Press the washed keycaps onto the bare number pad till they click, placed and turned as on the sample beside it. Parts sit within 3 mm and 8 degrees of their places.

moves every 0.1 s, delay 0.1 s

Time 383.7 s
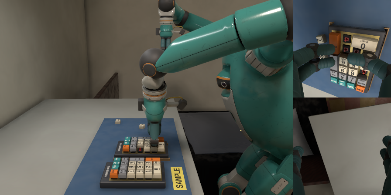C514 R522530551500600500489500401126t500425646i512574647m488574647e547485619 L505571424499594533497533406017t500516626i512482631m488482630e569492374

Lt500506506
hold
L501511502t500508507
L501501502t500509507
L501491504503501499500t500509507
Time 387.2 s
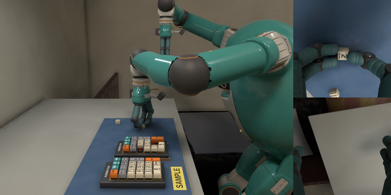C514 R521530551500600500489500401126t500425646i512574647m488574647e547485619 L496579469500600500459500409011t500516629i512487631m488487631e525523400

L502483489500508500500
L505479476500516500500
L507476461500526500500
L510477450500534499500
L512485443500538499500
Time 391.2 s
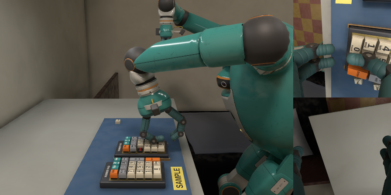C514 R522530551500600500489500401126t500425646i512574647m488574647e547484619 L514571419533594499406533500016t500514626i512481631m488482631e555504377

Lt500508506
Lt500510507
L503511499t500511507
L503501500t500512507
L501491501t500512507
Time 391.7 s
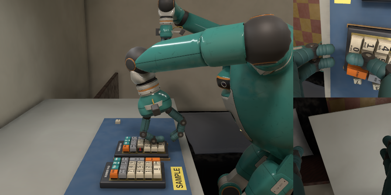C514 R522530551500600500489500401126t500425646i512574647m488574647e547485619 L515571419532595499405532500017t500516627i512481631m488482631e555503377

L494490510501500501500t500510505
L487492520501500507500t500501500
L481495532500501512500t500495497
L474497542500501516500t500494496
L470499547500501519500
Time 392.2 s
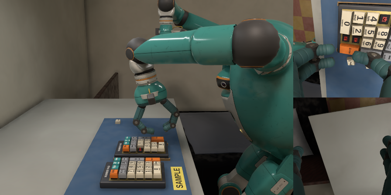C514 R521530551500600500489500401126t500425646i512574647m488574647e547484619 L508567430521598499402521502024t500523631i512481631m488482631e551505378

L469499550501502519500t500498499
L468501550501501511500
L467503550500501504500
L466507550e457518543
L467509549500501500500
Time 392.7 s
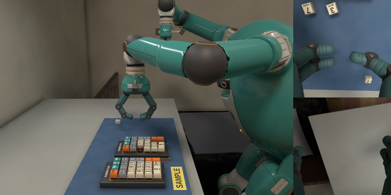C514 R521530551500600500489500401126t500425646i512574647m488574647e547484619 L490568457500600499400500504021t500520630i512481631m488482631e532516392

L469511548
L471513544500501501500
L477512535
L484509524501501501500
L491505512
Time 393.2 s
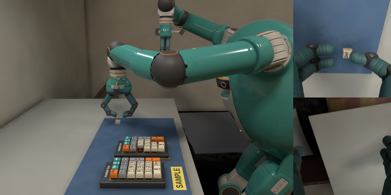C514 R521530551500600500489500401126t500425646i512574647m488574647e547484619 L475574480500600499400500505021t500520630i512481631m488482631e515522417

hold
L500500500500500500500
hold
hold
L500507499
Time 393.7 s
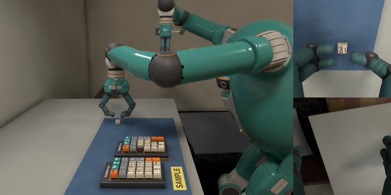C514 R521530551500600500489500401126t500425646i512574647m488574647e547484619 L473575482500600500400500506021t500520630i512481631m488482631e514523420

L500513499
L500512500500499500500
L499507500t500496500i500504500m500504500
L500503500t500495500i500505500m500505500
Li500505500m500505500
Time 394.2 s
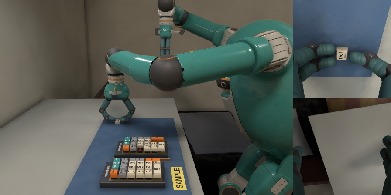C514 R521530551500600500489500401126t500425646i512574647m488574647e547485619 L473579482500600499400500505018t500518630i512483631m488483631e514525420

L500500500t500496500i500505500m500505500
Lt500497500i500505500m500505500
Lt500501499i500501499m500501499
Lt500499497i500502498m500502498
Lt500497497m500502498
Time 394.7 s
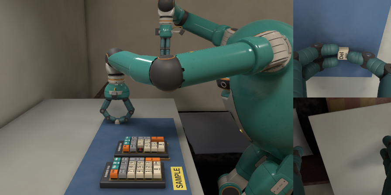C514 R521530551500600500489500401126t500425646i512574647m488574647e547484619 L473579482500600500400500505012t500516630i512487631m488487631e514525420

L500499500
L500494500t500496499i500503499m500503499
L500488499500502500500
L503483494500509500500
L508480488500518500500
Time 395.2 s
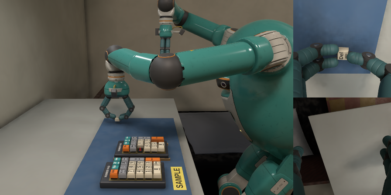C514 R521530551500600500489500401126t500425646i512574647m488574647e547485619 L473576482500600500400500508011t500516629i512487631m488487631e514524420

L513480481500529499500
L515483475500538499500
L518488471500544499500
L519493470500546499500
L519496470500547499500
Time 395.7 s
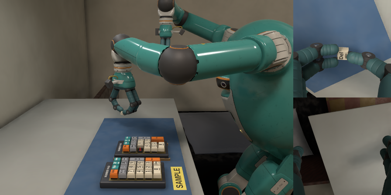C514 R521530551500600500489500401126t500425646i512574647m488574647e547485619 L481567469500600500426500568011t500516629i512487631m488487631e519518408

L519497470500547499500
L519498470500547499500
L519499470500547499500
L519500469500547499500
L519500470500547499500
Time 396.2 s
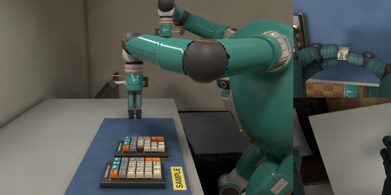C514 R521530551500600500489500401126t500425646i512574647m488574647e547485619 L492566452500600499506501600011t500516629i512487631m488487631e532514392

L519500470500547499500e530483477
L519500470500547499500
L519501470500547499500
L519503469501547499500
L518505471501546500500
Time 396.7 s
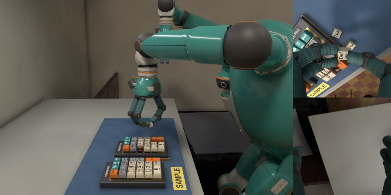C514 R521530551500600500489500401126t500425646i512574647m488574647e547485619 L502566436500600499581501558011t500516629i512487631m488487631e549506380

L517506473500543500500
L513505479500534499500
L509503485500524499500
L505502492500513500500
hold
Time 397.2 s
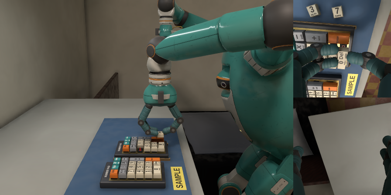C514 R521530551500600500489500401126t500425646i512574647m488574647e547485619 L510569424500600500600500499011t500516629i512487631m488487631e563496375

hold
hold
L499504500500499500500t500498499
L499508500m500503498
L500508500500499500500
L500507500i500502499
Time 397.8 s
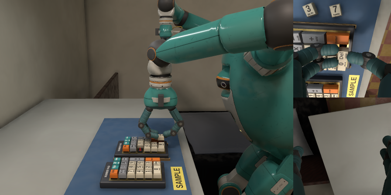C514 R521530551500600500489500401126t500425646i512574647m488574647e547485619 L510571424500600500600500498011t500516630i512487631m488487631e564496375

L500505500
L500503500t500499499i500501499m500502499
Lt500499500m500501500
Lt500501500i500499500m500499500
Lt500502500i500498500m500498500
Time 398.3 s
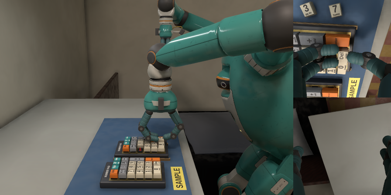C514 R521530551500600500489500401126t500425646i512574647m488574647e547485619 L509573424499600500600501499012t500516630i512487630m488487631e563497375

Lt500504500i500496500m500496500
Li500495500m500495500
Lt500502500
hold
hold
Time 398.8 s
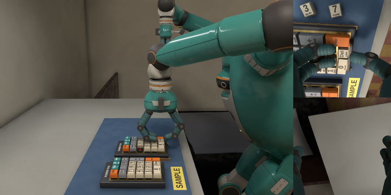C514 R521530551500600500489500401126t500425646i512574647m488574647e547485619 L510573424499600500600501499020t500520630i512482631m488482631e563497375

L498498500500500504500
L495495500500500508500
L487493501500500513500
L479494501500500517500
L479496500500500519500
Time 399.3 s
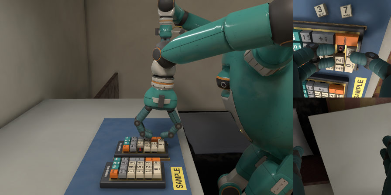C514 R521530551500600500489500401126t500425646i512574647m488574647e547485619 L505570424485599499599515498021t500520630i512482631m488482631e566494375

L485497500501500519500
L494502500501500512500
L500508500
L501512500
L502516500t500500501
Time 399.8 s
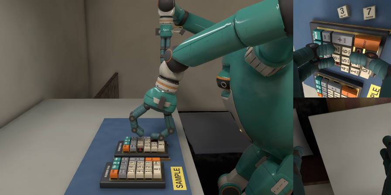C514 R522530551500600500489500401126t500425646i512574647m488574647e547485619 L499570424464593500593536499020t500519628i512482631m488482631e570490375

L501516500
Lt500504504
Lt500506505
Lt500507506
L498511499t500508506
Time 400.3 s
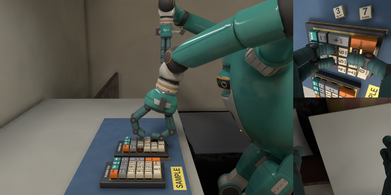C514 R522530551500600500489500401126t500425646i512574647m488574647e547485619 L500571424466594500594534498016t500515626i512482631m488482631e570491375

L498501499t500509507
L498491500501498502500t500506506i500502500m500502500
L500490501503491500500t500505505
L501493503505482497500t500499500
L501497504508471494500t500497497
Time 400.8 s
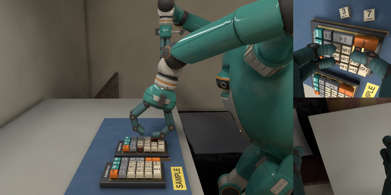C514 R521530551500600500489500401126t500425646i512574647m488574647e547485619 L500568424467594500594533508022t500522633i512483631m488483631e570489375

L501499505510463491500t500496497
L501500506510457489500t500497498
L502499507509454488500
L502499508507453489500e480513504
L502500507505453489500e480513505
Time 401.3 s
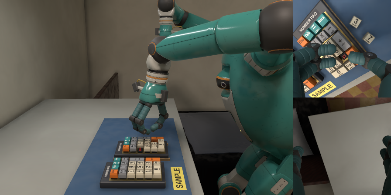C514 R521530551500600500489500401126t500425646i512574647m488574647e547485619 L501568427486599499564509576017t500518630i512483631m488484631e562497375

L502501507503452491500e483514504
L503502506502452493500e487511504
L503503507501452496500e492504503
L503502507500453499500e495502502
L503503507500452500500e497502501
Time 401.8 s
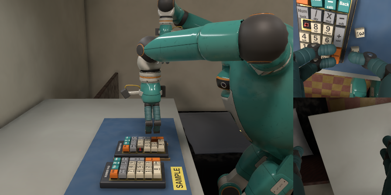C514 R521530551500600500489500401126t500425646i512574647m488574647e547485619 L503569431500600500480500598017t500518630i512483631m488484631e554503377

L503503507500452501500
L503505507499452501500
L503505507499452500500
L504506507500452500500
L504507507500453501500
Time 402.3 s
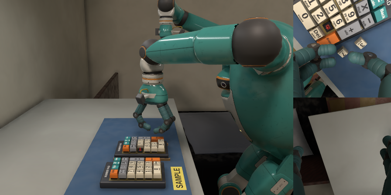C514 R521530551500600500489500401126t500425646i512574647m488574647e547485619 L505571435500600499411500545017t500518630i512483631m488484631e552504378

L503507507500454501500
L502507506500458500500
L502506505500466500500
L502505503500476500500
L501503502500487500500
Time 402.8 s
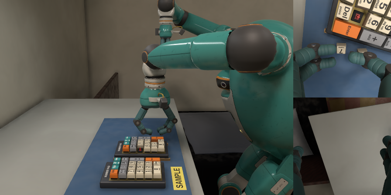C514 R521530551500600500489500401126t500425646i512574647m488574647e547485619 L506574438500600499404500472017t500518630i512483631m488484631e550507379

hold
L500500500500499500500
hold
hold
L500507499
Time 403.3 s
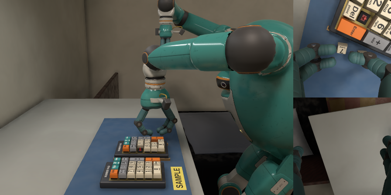C514 R521530551500600500489500401126t500425646i512574647m488574647e547485619 L507575439500600499407500465017t500518630i512483631m488484631e550508379

L500513499
L501512499
L500507500t500496500i500504500m500504500
L500504500t500495500i500505500m500505500
Li500505500m500505500
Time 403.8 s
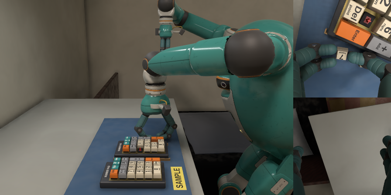C514 R521530551500600500489500401126t500425646i512574647m488574647e547485619 L507579438500600499406499465013t500516630i512485631m488485631e550509379

Lt500501500i500502500m500501500
Lt500499498i500502498m500502498
Lt500497497i500503498m500503498
L500499499
L500494500
L499488499500499500500
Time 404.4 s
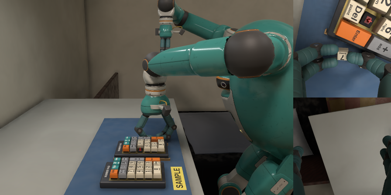C514 R521530551500600500489500401126t500425646i512574647m488574647e547485619 L507579438500600499406500465011t500515629i512487631m488487631e550510379

L497483495500492500500t500497499i500502499
L494479488500483500500
L491476482500473500500
L489476476500466500500
L488486473500462500500
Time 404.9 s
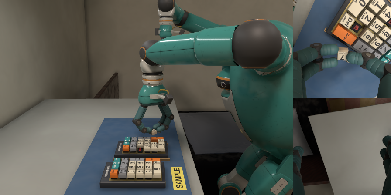C514 R521530551500600500489500401126t500425646i512574647m488574647e547485619 L504569433500600499418499443011t500515630i512487631m488487631e553504378

L487496471500459501500
L487502472499460501500
L488504474499463500500
L490507480500470500500
L493508486500479501500
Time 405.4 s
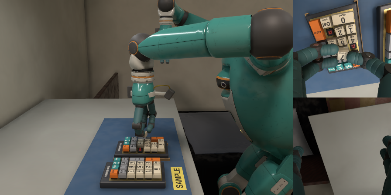C514 R521530551500600500489500401126t500425646i512574647m488574647e547485619 L497566419500600499478499403011t500515630i512487631m488487631e558501376

L497505492500489501500e502496500
hold
hold
hold
L500504501
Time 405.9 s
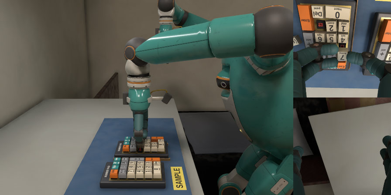C514 R521530551500600500489500401126t500425646i512574647m488574647e547485619 L496569415499600500498500400011t500515630i512487631m488487631e559500376

L501507501500499500500t500498499m500502499
L501508501
L500506500
L500505500
L500504500t500499499m500501499
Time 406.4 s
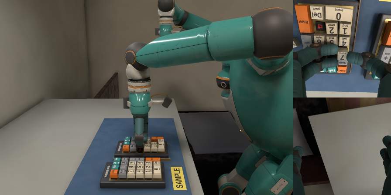C514 R521530551500600500489500401126t500425646i512574647m488574647e547485619 L496572415499600500499500400011t500515630i512487631m488487631e558501376

Lt500499500i500501500m500501500
Lt500501500i500499500m500499500
Lt500502500i500497500m500498500
Lt500504500i500496500m500496500
Li500496500m500495500
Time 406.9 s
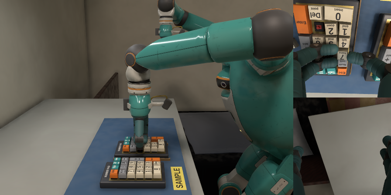C514 R521530551500600500489500401126t500425646i512574647m488574647e547485619 L496573415499600500499500400013t500516630i512486631m488486631e558501376

Li500497500m500497500
hold
hold
L500497501504500499500
L500494505508500499500
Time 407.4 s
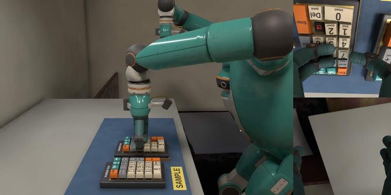C514 R521530551500600500489500401126t500425646i512574647m488574647e547485619 L496572415500600500498500400020t500519630i512482631m488482631e558501376

L500494514513500500500
L500495521517500500500
L500496520519500500500
L500497515519500500500
L500502507512500500500
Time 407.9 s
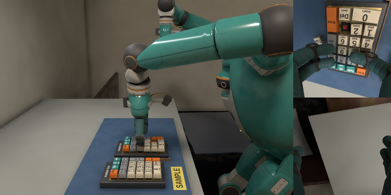C514 R521530551500600500489500401126t500425646i512574647m488574647e547485619 L496570424500596529498529404020t500519630i512482631m488482631e561499375

L500508501
L500512499
L500516498
L501516499
Lt500505504
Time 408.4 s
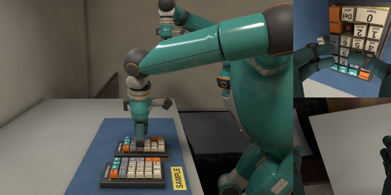C514 R522530551500600500489500401126t500425646i512574647m488574647e547484619 L496571424499594534498534406017t500515626i512482631m488482631e562499375

hold
Lt500508506
L500511501
L500502501t500509507
L500492502502502499500t500510506
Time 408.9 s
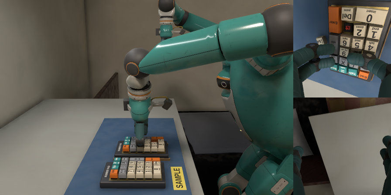C514 R522530551500600500489500401126t500425646i512574647m488574647e547485619 L496571424499595533498533405017t500516628i512482631m488482631e562499375

L500491504497509502500
L500493508490519505500t500501500
L501497514481530506500t500496498
L499499517476539507500t500495497
L499502518482545505500e470515511
